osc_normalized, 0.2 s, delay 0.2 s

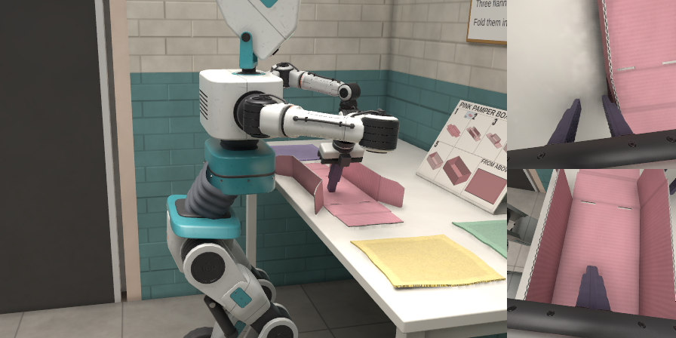R 333 -42 19, 0 43 -90, 100 0 0, 0. L 474 186 30, 1 0 -100, -100 -1 -1, 44. Base. Camera -284 -1582 536, 22 94 -27, 97 -23 1

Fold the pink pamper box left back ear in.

[0.000, 0.000, 0.000, 0.000, 0.000, 0.000, 1.00, -0.072, -0.050, -0.001, -0.001, -0.013, 0.001, -0.17, 0.000, 0.000, 0.000]
